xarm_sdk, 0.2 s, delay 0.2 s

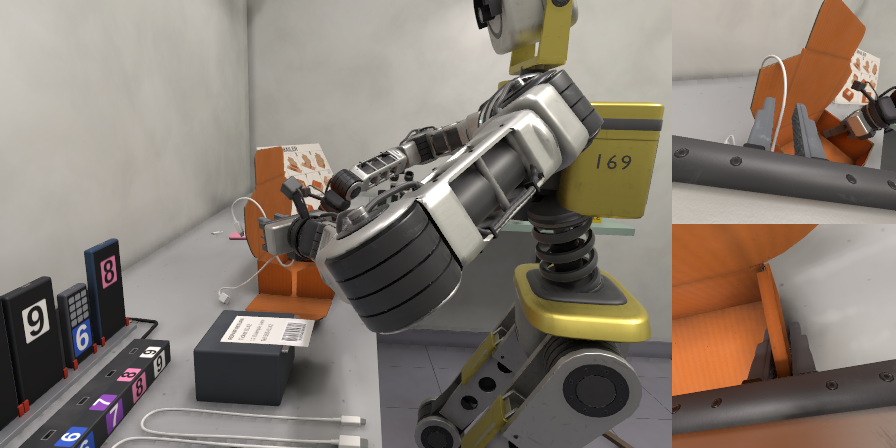R 499 -217 24, 49 0 -87, 13 -99 7, 14. L 463 73 173, 76 -64 -3, -64 -76 12, 21. Base. Camera 140 786 354, 26 -94 -23, -96 -28 2
right.set_servo_cartesian([499.1, -217.5, 24.4, 175.5, -28.7, 9.4])
right.set_gripper_position(108)
left.set_servo_cartesian([462.7, 73.3, 172.9, 106.3, -83.0, 33.6])
left.set_gripper_position(159)
base.move(0.0, 0.0, 0.0)

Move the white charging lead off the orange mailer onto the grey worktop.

right.set_servo_cartesian([500.0, -216.9, 19.4, 174.9, -28.8, 9.7])
right.set_gripper_position(85)
left.set_servo_cartesian([479.3, 59.3, 172.1, 102.5, -81.6, 37.4])
left.set_gripper_position(136)
base.move(0.1, 0.0, 0.0)
